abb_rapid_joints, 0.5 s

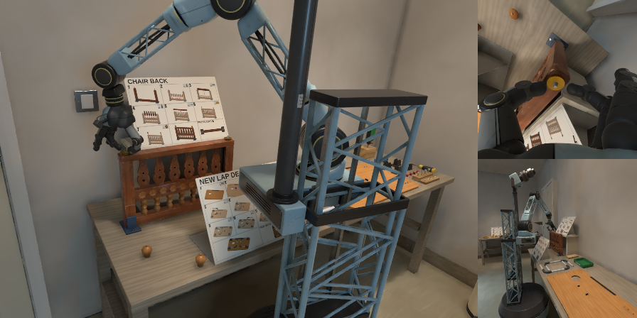R joints -67 32 -10 94 -4 56 19, 438 573 1062, 10 -12 -99, 75 66 0, 35, tips 0 -31 158, 30 110 169, 0 27 160, -30 110 169. Torso joints 534. Base. Camera -725 641 1469, 85 -38 -35, -39 -92 6
MoveAbsJ [-66.8,32.4,-9.7,94.3,-3.7,56.5,19.4], vmax, fine, tool0;
g_MoveTo 34.8;
Set_thumb [0.0,-31.2,158.1];
Set_index [30.3,109.6,168.8];
Set_middle [0.0,26.9,160.4];
Set_ring [-30.3,109.5,168.7];
Set_torso [533.9];
Set_base [0.0,0.0,0.0];

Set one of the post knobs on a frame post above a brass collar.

MoveAbsJ [-66.8,31.0,-9.6,93.3,-3.8,58.7,19.2], vmax, fine, tool0;
g_MoveTo 45.4;
Set_thumb [0.0,-36.2,158.1];
Set_index [30.3,123.8,157.5];
Set_middle [0.0,32.7,160.4];
Set_ring [-30.3,124.5,156.9];
